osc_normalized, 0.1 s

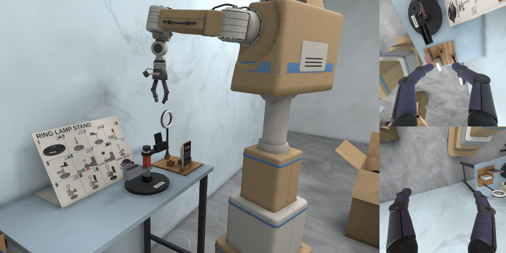R 352 -338 608, 1 1 -100, 0 100 1, 126, tips 0 -74 146, 0 74 147. L 469 264 358, 0 -1 -100, 100 6 0, 37, tips 0 27 146, 0 -27 146. Base. Camera -589 962 555, 74 -62 -25, -64 -77 3

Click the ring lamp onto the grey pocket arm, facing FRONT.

[0.001, -0.010, -0.003, 0.003, 0.001, 0.000, -1.00, 0.000, 0.000, 0.000, 0.000, 0.000, 0.000, 0.001, -0.008, 0.002, 0.000, 0.000, 0.000, 0.40, 0.000, 0.000, 0.000, 0.000, 0.000, 0.000, 0.000, 0.044, -0.036]
